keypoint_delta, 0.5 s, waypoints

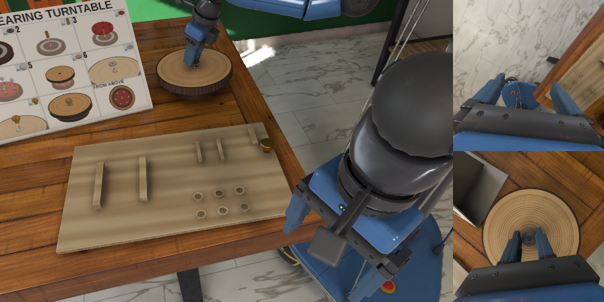R -102 496 882, -33 93 17, 45 0 90, 31. L 114 373 203, -13 99 2, -62 -10 78, 94. Base. Camera 584, -1 70 71, 100 1 0

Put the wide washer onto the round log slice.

R500506500503500503498500495 L500500500 B500500500
